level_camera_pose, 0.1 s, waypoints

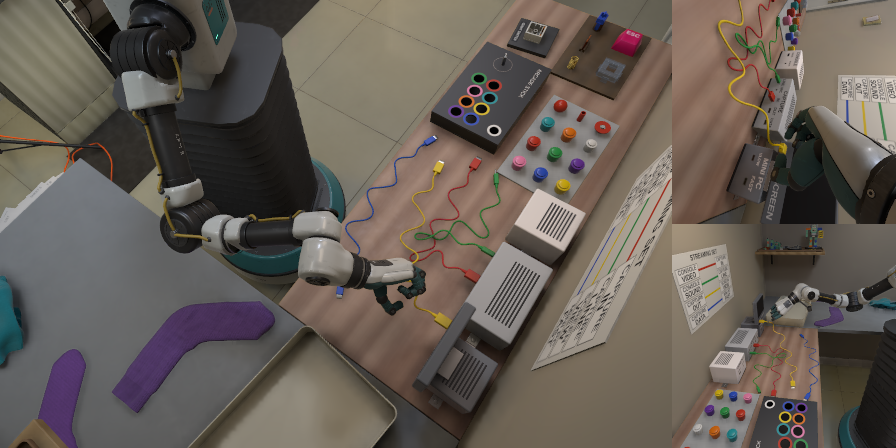R 69 884 227, 45 69 -57, 79 -1 61, 14, tips 17 26 106, 18 67 108, 7 44 74, -10 40 66, -22 39 60. Base. Camera 1012, -8 91 42, 100 9 0
R517721307545569443579499561014t500500500i500500500m500500500r500500500l500500500 B500500500

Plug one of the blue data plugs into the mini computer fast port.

R512723310539570440585498552014t500501500l500501499
